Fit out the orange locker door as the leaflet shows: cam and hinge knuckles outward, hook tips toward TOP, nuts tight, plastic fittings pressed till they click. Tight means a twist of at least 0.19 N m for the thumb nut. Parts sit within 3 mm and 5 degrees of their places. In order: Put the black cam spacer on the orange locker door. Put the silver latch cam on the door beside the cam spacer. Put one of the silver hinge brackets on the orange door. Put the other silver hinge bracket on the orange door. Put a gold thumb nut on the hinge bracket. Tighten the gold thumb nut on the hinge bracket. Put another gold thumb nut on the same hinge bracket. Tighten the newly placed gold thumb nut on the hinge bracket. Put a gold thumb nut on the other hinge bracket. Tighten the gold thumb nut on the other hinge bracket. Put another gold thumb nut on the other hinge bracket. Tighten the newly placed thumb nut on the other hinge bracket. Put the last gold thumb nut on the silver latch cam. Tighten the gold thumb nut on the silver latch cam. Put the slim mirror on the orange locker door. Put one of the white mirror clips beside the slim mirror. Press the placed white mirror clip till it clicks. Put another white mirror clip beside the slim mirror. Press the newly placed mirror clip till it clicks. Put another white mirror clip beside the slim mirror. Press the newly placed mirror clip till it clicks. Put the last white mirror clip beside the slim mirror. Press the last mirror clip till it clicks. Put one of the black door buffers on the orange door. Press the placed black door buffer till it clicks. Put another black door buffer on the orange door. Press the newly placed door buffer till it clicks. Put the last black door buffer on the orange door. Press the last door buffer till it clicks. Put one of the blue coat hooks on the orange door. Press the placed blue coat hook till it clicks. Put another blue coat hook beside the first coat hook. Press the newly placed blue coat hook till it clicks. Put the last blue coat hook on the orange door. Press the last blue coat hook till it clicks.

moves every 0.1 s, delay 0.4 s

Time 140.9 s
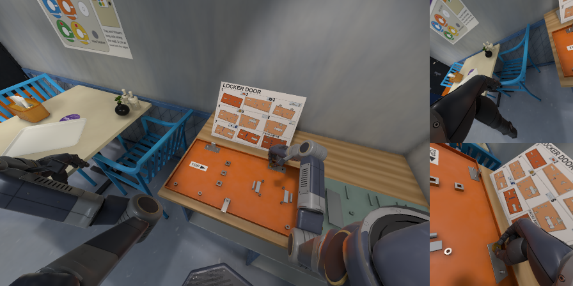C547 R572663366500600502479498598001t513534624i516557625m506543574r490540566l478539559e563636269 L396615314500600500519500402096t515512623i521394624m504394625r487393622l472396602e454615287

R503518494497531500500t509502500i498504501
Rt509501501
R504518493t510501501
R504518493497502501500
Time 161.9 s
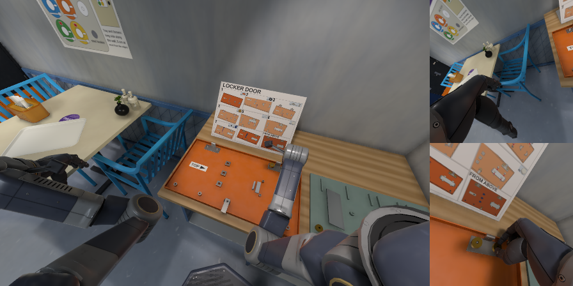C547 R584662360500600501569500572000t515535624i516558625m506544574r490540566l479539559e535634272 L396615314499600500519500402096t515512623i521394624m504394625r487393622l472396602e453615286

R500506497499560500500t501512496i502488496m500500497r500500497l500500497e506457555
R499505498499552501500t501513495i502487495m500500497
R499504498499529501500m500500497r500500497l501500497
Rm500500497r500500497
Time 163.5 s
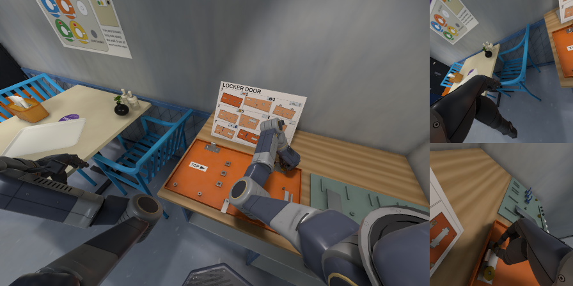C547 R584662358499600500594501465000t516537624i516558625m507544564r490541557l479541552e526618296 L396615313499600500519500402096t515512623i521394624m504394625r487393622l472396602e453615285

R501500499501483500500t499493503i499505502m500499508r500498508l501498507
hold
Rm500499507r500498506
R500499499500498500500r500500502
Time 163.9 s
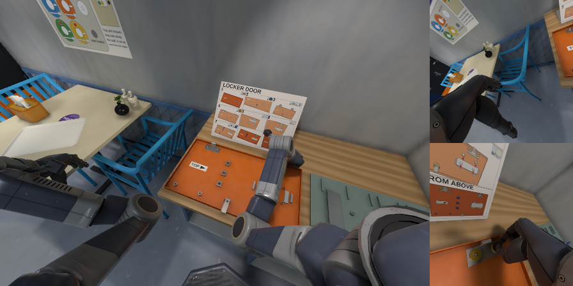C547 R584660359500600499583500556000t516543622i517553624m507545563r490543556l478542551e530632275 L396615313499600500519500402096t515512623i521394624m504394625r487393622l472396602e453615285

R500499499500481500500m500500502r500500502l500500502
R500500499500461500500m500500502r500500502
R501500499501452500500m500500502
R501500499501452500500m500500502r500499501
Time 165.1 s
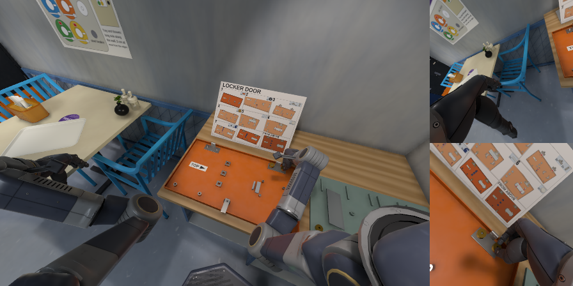C547 R584662359501600501524499597000t514536625i516558625m507543574r490540566l479540559e539635272 L396615314499600500519500402096t515512623i521394624m504394625r487393622l472396602e453615286

R500506497499558501500
R500506497498559500500
R499506497498559500500
R499506497499559501500t499500500e511458554
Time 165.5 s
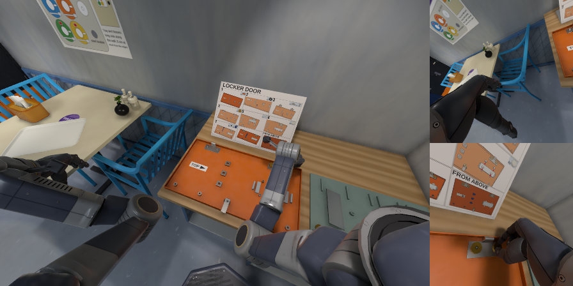C547 R584662359500600501588500547000t515536624i516559626m507543574r490540566l479540559e526629280 L396615314499600500519500402096t515512623i521394624m504394625r487393622l472396602e453615286

R499504498499552501500t499501500i500498500e518459547
R498498499499530501500i500499500
R499495499499502500500t499501500
R500495498500472500500
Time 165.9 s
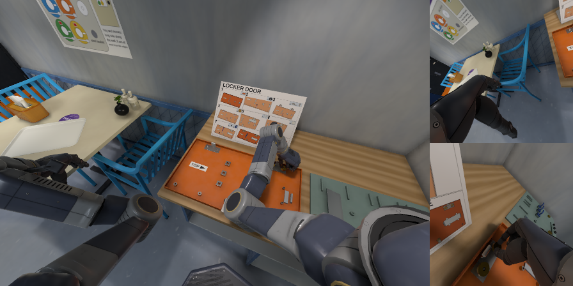C547 R584662359501600501596500472001t516535624i516559626m507543574r490540566l479540559e524618295 L396615314499600500519500402096t515512623i521394624m504394625r487393622l472396602e453615286

R499497498501451501500
R499498498501444500500i500501500
R501499499500443499500e495532454
R502499500500442500500
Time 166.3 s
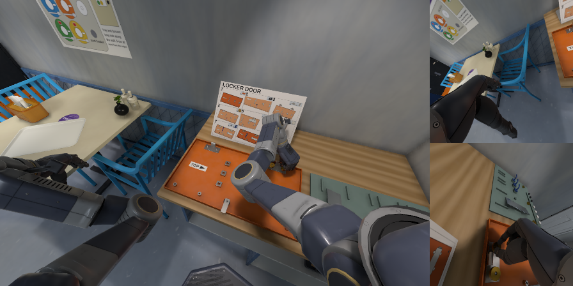C547 R584661359500600499575499434000t515536624i516558626m507543574r490540566l479540559e527607306 L396615313499600500519500402096t515512623i521394624m504394625r487393622l472396602e453615285

R501499500500443500500
R501499499500445500500
R501500499500447500500
R501500499501448500500
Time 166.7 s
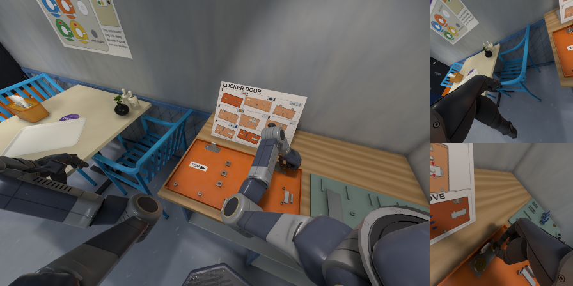C547 R584661359500600500600500509000t515536624i516558625m507543574r490540566l479540559e522623287 L396615313499600500519500402096t515512623i521394624m504394625r487393622l472396602e453615285

R500501499500450501500
R500504499500465501500
R500509498
R499508497500512501500
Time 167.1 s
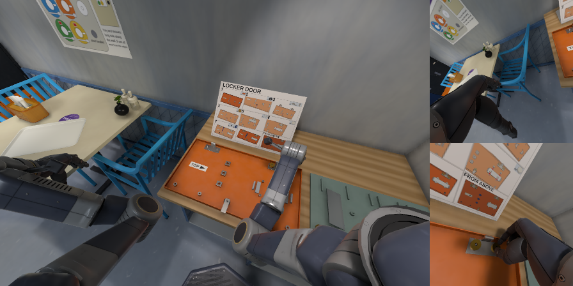C547 R584660359500600500551500586000t515536624i516558625m507543574r490540566l479540559e533633274 L396615313499600500519500402096t515512623i521394624m504394625r487393622l472396602e453615285

R499505497500535501500e480498491
R500505498499548500500e471493498
R500506498498553500500t502499500e471488508
R501506497499554501500e472482518
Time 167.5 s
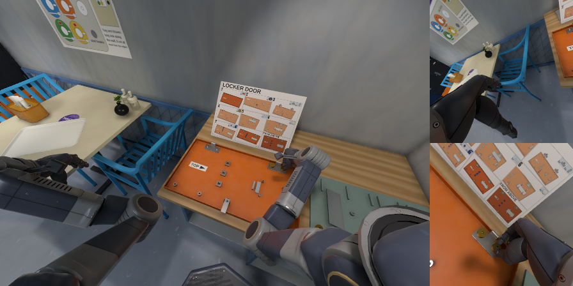C547 R584662359500600501516499599000t514536624i516558625m507543574r490540566l479540559e536634274 L396615313499600500519500402096t515512623i521394624m504394625r487393622l472396602e453615285

R500506497499555501500e475477528
R500506497498557501500t501499501
R500506497498558501500
R499506497499559501500i499499500
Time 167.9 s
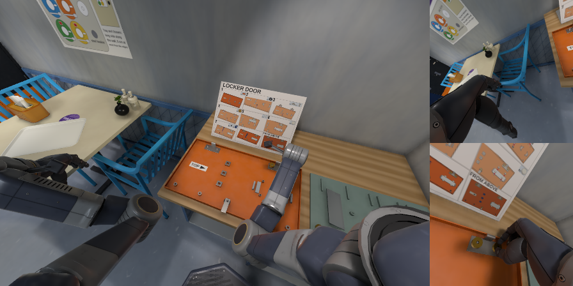C547 R584662360500600501576499565000t514536624i516559625m507543574r490540566l479540559e524628278 L396615314499600500519500402096t515512623i521394624m504394625r487393622l472396602e453615286

R499506497499559500500
R499506497498553501500e524461548
R499505498498532501500i500499500
R498505498499511501500t499499500
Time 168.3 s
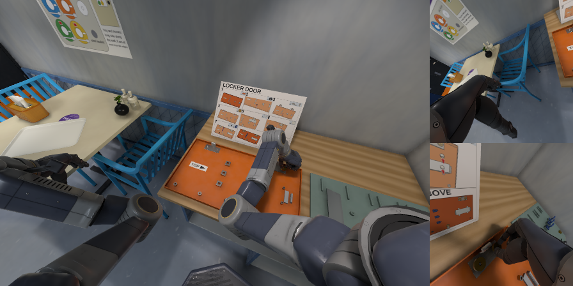C547 R584662359500600501600500496000t516536624i516559625m507543574r490540566l479540559e520619291 L396615314499600500519500402096t515512623i521394624m504394625r487393622l472396602e453615286

Rt499499500
L500499499
R499504498499495501500t498499500
R499500499499474501500
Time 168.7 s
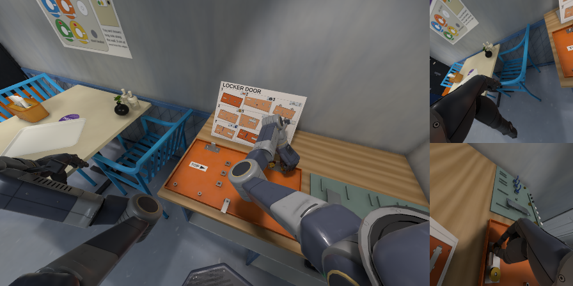C547 R584662359501600500573500432000t516536625i516558625m507543574r490540566l479540559e527605308 L396615313499600500519500402096t515512623i521394624m504394625r487393622l472396602e453615285

R499496499500453501500
R499495499500444500500t498499500e477532454
R500496499501442499500t499500500e487529455
R501498499500444500500t501501500
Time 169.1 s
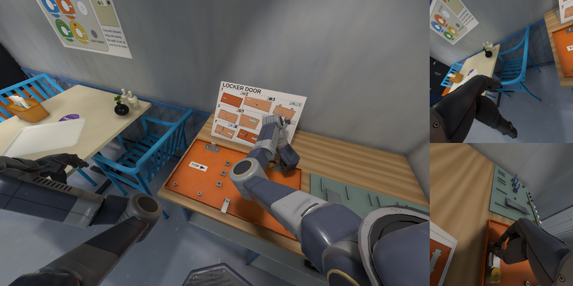C547 R584662359501600500575500433000t516535625i516558625m507543574r490540566l479540559e526605308 L396615313499600500519500402096t515512623i521394624m504394625r487393622l472396602e453615286

R501499499500447500500t501501500
R501500499500448500500
R501500499500447500500
R500500499501447500500
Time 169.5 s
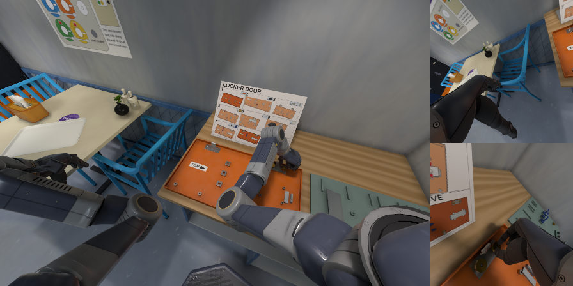C547 R584661359499600500600501506001t514535625i516558626m507543574r490540566l479540559e518618289 L396615313499600500519500402096t515512623i521394624m504394625r487393622l472396602e453615285

R500500500501447500500e536513499
R500503499500459501500
R500509497500481501500
R499510498500507501500
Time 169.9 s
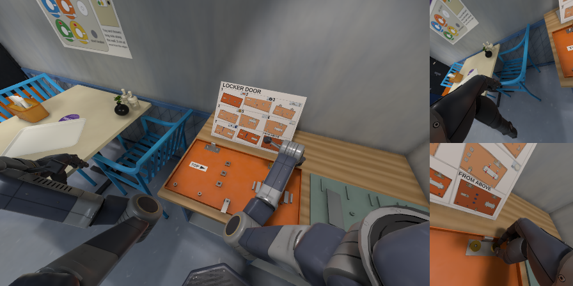C547 R584661359500600499564500577000t515536624i516558626m507543574r490540566l479540559e524629278 L396615313499600500519500402096t515512623i521394624m504394625r487393622l472396602e453615285

R499506498499531501500
R499505497499546501500i500501500
R500506498499552501500
R500506498499554501500
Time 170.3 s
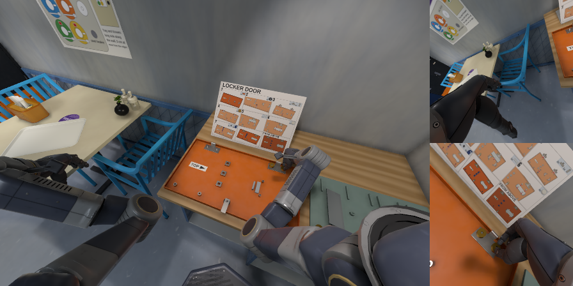C547 R584662359501600500513500599000t515536624i516558626m507543574r490540566l479540559e534632277 L396615313499600500519500402096t515512623i521394624m504394625r487393622l472396602e453615285

R500506498499555500500t502499500
R499506497498556500500
R499506497498557501500
R499506498499558501500
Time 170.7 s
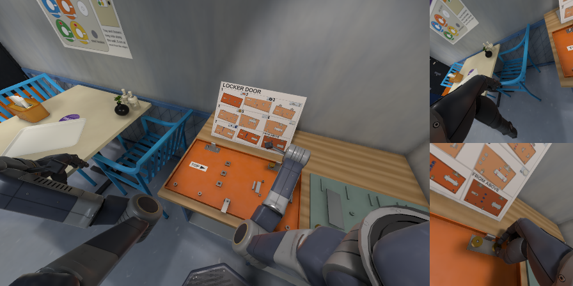C547 R584662359500600501574500568000t514536624i516558625m507543574r490540566l479540559e524629278 L396615314499600500519500402096t515512623i521394624m504394625r487393622l472396602e453615286

R499506498499559501500
R499505498499557501500
R499500499499537501500
R500495499499511501500i500499500
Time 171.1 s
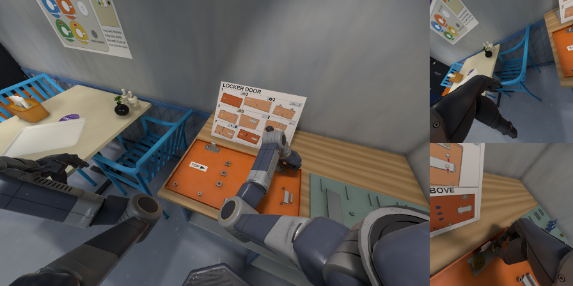C547 R584662359500600501599500490000t516536624i516559625m507543574r490540566l479540559e520616295 L396615314499600500519500402096t515512623i521394624m504394625r487393622l472396602e453615286

R500495499499481500500t499499500i499498500e486507488
R500496498500456500500t499500500
R499497497500445500500
R500498499500443500500i500501500
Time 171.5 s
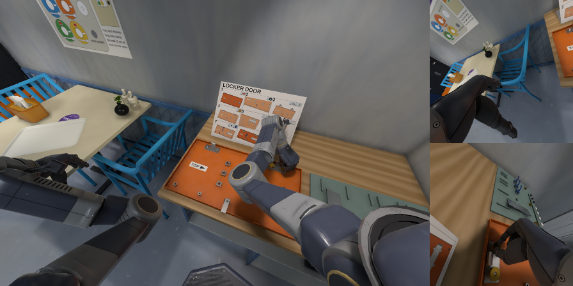C547 R584662359500600500573500432001t516536624i516559626m507543574r490540566l479540559e527606307 L396615313499600500519500402096t515512623i521394624m504394625r487393622l472396602e453615285

R501499499500443500500i500501500
R502500499500444500500
R502499500500446500500
R501499499501447500500
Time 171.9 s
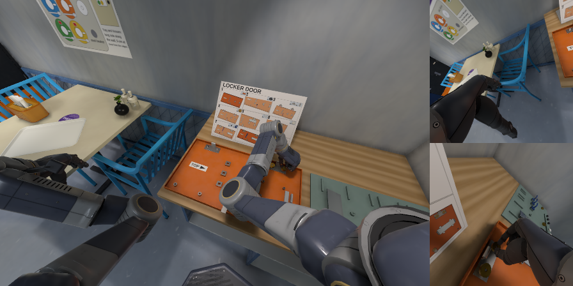C547 R584661359500600500600500491000t515535624i516557626m507543574r490540566l479540559e519619290 L396615313499600500519500402096t515512623i521394624m504394625r487393622l472396602e453615285

R500500499501447500500
R500501499500447501500
R500503499500458501500e520501512
R500508499500479501500
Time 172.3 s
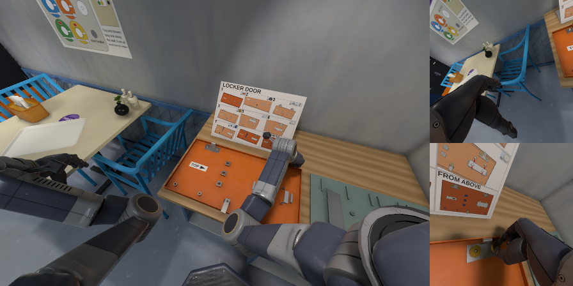C547 R584661359500600499573500568000t515535624i516558626m507543574r490540566l479540559e526630276 L396615313499600500519500402096t515512623i521394624m504394625r487393622l472396602e453615285

R499509498500504501500
R500505497500529500500
R500505497499545501500
R501506497499552501500e470488504
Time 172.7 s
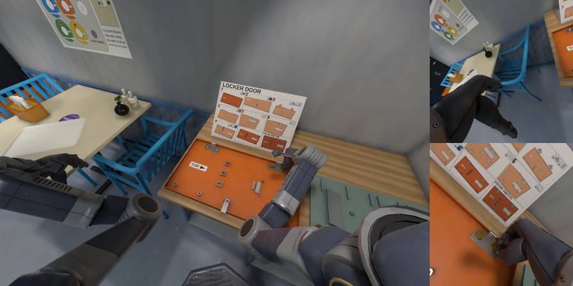C547 R584662359500600500514500599000t515535624i516558626m507543574r490540566l479540559e534632278 L396615313499600500519500402096t515512623i521394624m504394625r487393622l472396602e453615285

R501506498499554500500e468481516
R500506497498555500500
R500506497498556501500
R500506497499557501500t501499501
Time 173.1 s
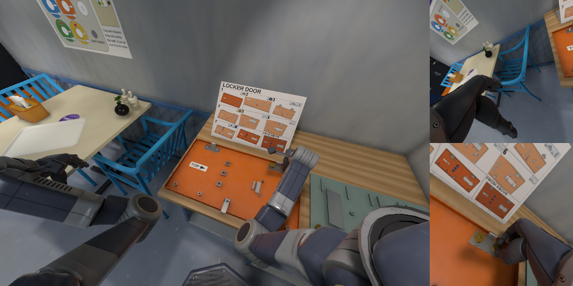C547 R584662359500600501549499587000t514536624i516558626m507543574r490540566l479540559e529632275 L396615314499600500519500402096t515512623i521394624m504394625r487393622l472396602e453615286

R500506497499558501500
R500506497498559501500i500499500
R499506497498558501500i499499500e527460551
R499505497499540501500i499499500e522470535
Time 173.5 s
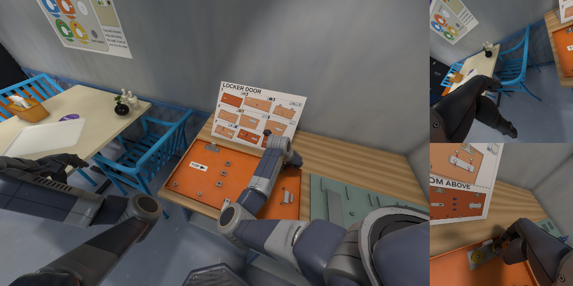C547 R584662359500600501597500524000t515536624i516559626m507543574r490540566l479540559e518622285 L396615314499600500519500402096t515512623i521394624m504394625r487393622l472396602e453615286

R499505498499516501500
Rt499500499
hold
hold
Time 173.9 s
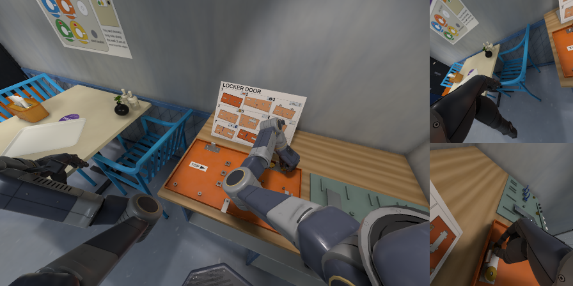C547 R584662359501600501581500441000t516535625i516558625m507543574r490540566l479540559e524606306 L396615314499600500519500402096t515512623i521394624m504394625r487393622l472396602e453615286

R498500498499476501500
R498496499500451501500
R499495500500443500500e473531454
R500496500500443499500e484528457
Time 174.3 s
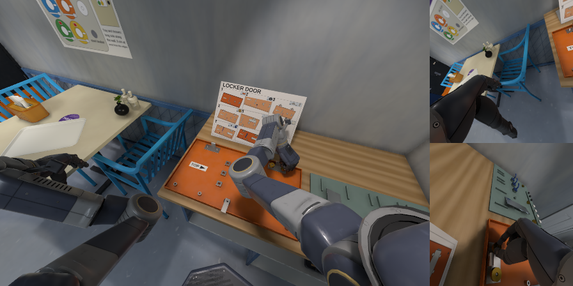C547 R584662359501600500572500431000t516535624i516557625m507543574r490540566l479540559e526603309 L396615313499600500519500402096t515512623i521394624m504394625r487393622l472396602e453615286

R501498498500445500500
R502499498500448500500
R502499499501450500500
R501500500501450500500
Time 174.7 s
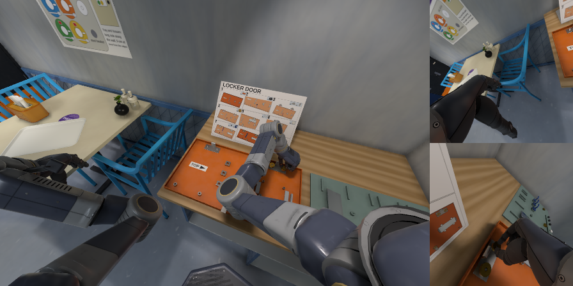C547 R584661359499600500600501493000t515535624i516558626m507543574r490540566l479540559e516616291 L396615313499600500519500402096t515512623i521394624m504394625r487393622l472396602e453615285

R500500499500449500500
R500500499500448500500
R499502499500454501500
R499507498500474501500
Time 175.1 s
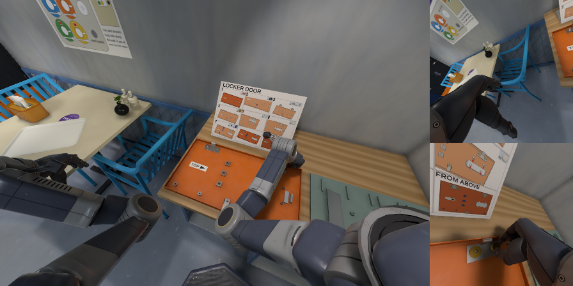C547 R584661359500600500581500559000t515535624i516558626m507543574r490540566l479540559e518624281 L396615313499600500519500402096t515512623i521394624m504394625r487393622l472396602e453615285

R499510498500498501500
R499507498500525501500e484498492
R499505497499545501500i500501500e471492494
R499505498499551501500e467485502
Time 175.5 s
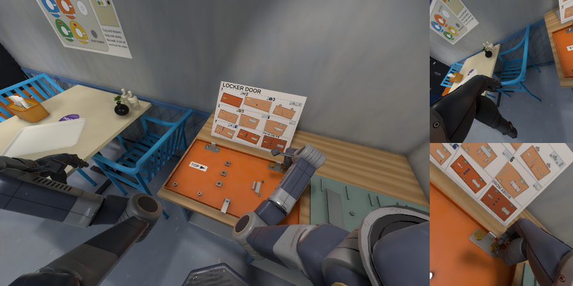C547 R584661359501600500520500598000t515535624i516558626m507543574r490540566l479540559e530630279 L396615313499600500519500402096t515512623i521394624m504394625r487393622l472396602e453615285

R500506498499552500500e469479512
R500506498498552501500e475476521
R499506498499551501500
R499506498499553501500t501500501
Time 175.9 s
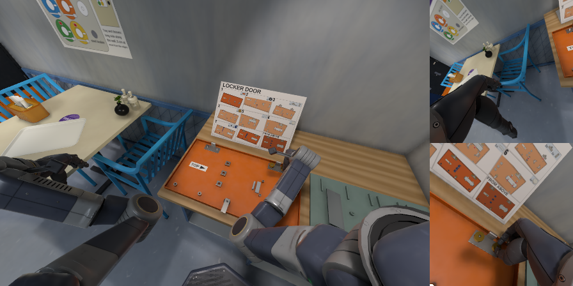C547 R584662359500600501555499583000t515536624i516559626m507543574r490540566l479540559e522627278 L396615314499600500519500402096t515512623i521394624m504394625r487393622l472396602e453615286

R499506498498556501500
R499506498498558501500t500500501
R499506498499559501500
R499503498499548501500
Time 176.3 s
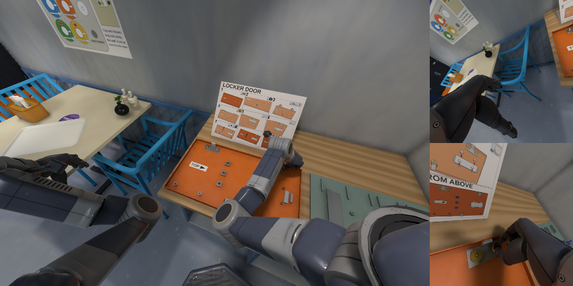C547 R584662359500600501595499531000t515535624i516559625m507543574r490540566l479540559e515619286 L396615314499600500519500402096t515512623i521394624m504394625r487393622l472396602e453615286

R500498499499524501500i500499500e517481521
R500495499499496500500t499499500
R499495499500468500500
R499497498501449500500e470528460
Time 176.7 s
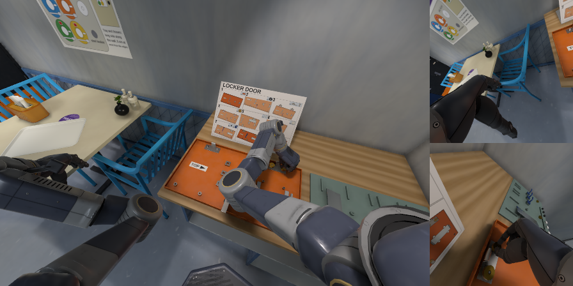C547 R584662359501600501585500448000t516536625i516559625m507543574r490540566l479540559e522606304 L396615314499600500519500402096t515512623i521394624m504394625r487393622l472396602e453615286

R500498498500443500500
R501498498500444500500
R501499499500446500500
R501499500500449499500
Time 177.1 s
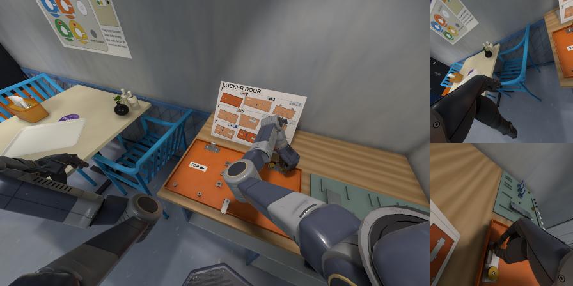C547 R584662359500600500586500450000t515535625i516558625m507543574r490540566l479540559e520606303 L396615313499600500519500402096t515512623i521394624m504394625r487393622l472396602e453615285

R501499500500451500500
R501500499500451500500
R501500499500450500500
R500501499500449501500e531512505
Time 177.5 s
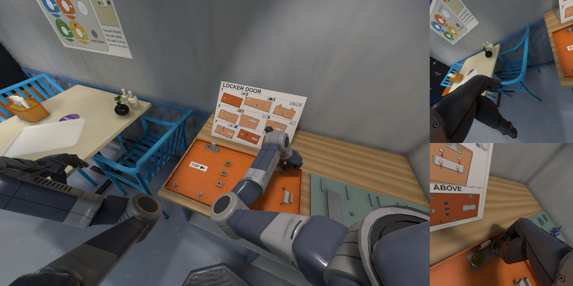C547 R584661359499600500595501532000t515535625i516558625m507543574r490540566l479540559e514618286 L396615313499600500519500402096t515512623i521394624m504394625r487393622l472396602e453615285

R499504499501459501500
R499508499501480501500
R499509498500507501500
R499505498499533501500e479495492
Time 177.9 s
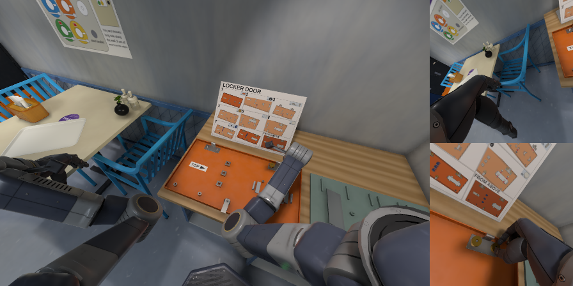C547 R584661359501600499547500588000t515535625i516558625m507543574r490540566l479540559e523627279 L396615313499600500519500402096t515512623i521394624m504394625r487393622l472396602e453615285

R499505498499548501500e467488497
R500506498499551501500t502500500e466481505
R500506498499550501500
R499506498499549501500t503500500
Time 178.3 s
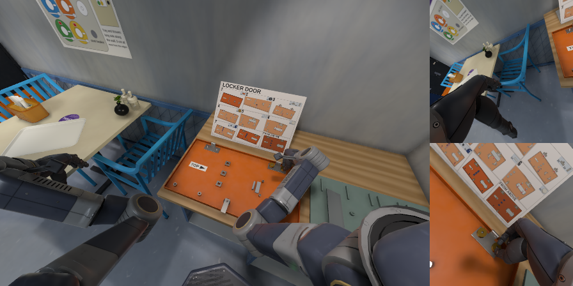C547 R584662359501600501519499598000t514535625i516558625m507543574r490540566l479540559e529629280 L396615313499600500519500402096t515512623i521394624m504394625r487393622l472396602e453615285

R499506498499549501500
R499506498499551501500
R499506498498554501500t502499500
R499506498498556501500i499499500
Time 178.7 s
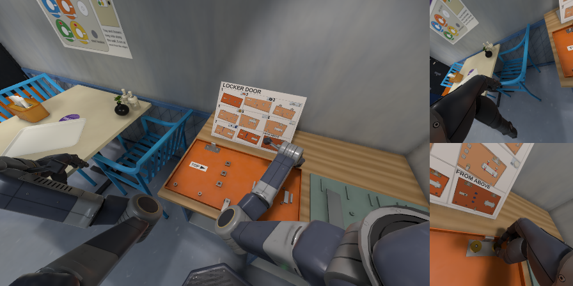C547 R584663359500600501580499561000t514536624i516558625m507543574r490540566l479540559e516622282 L396615314499600500519500402096t515512623i521394624m504394625r487393622l472396602e453615286

R499506498499558501500
R499505498499548500500t500499500
R499505499499524500500
R499504499500507501500
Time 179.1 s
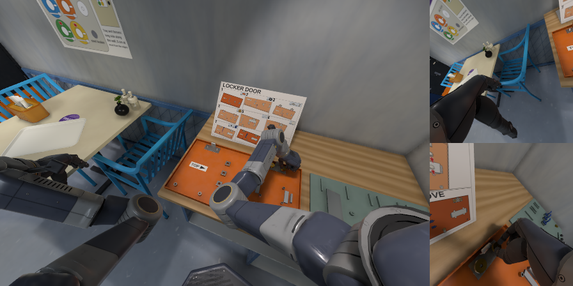C547 R584663359500600501598500478000t516536624i516559625m507543574r490540566l479540559e517608300 L396615314499600500519500402096t515512623i521394624m504394625r487393622l472396602e453615286

hold
hold
R499500499499476501500t499500500e480509484
R499496500499451501500
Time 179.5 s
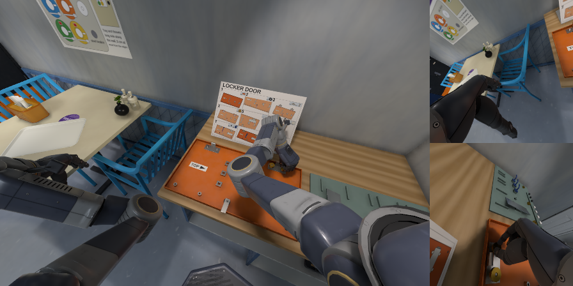C547 R584663359501600500573499432000t516535624i516558625m507543574r490540566l479540559e525602309 L396615313499600500519500402096t515512623i521394624m504394625r487393622l472396602e453615285

R499495500500444500500
R500496500501445500500e479525459
R501498499501448500500e487520466
R501499498500451499500
